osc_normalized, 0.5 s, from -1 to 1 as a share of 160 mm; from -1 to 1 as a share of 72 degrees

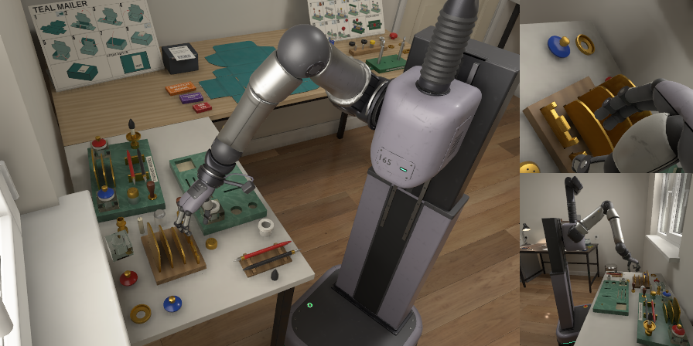R 449 -289 94, -1 0 -100, 99 -13 -1, 37, tips 13 14 105, 20 64 105, 5 64 105, -8 34 55. Base. Camera 880 254 854, -58 -49 -65, -68 73 6

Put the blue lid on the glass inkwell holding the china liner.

[0.583, 0.316, -0.015, -0.001, -0.003, -0.293, 0.33, 0.001, 0.020, 0.000, 0.000, -0.002, 0.001, 0.000, -0.001, 0.001, 0.000, 0.000, 0.000, 0.000, 0.000, 0.000]
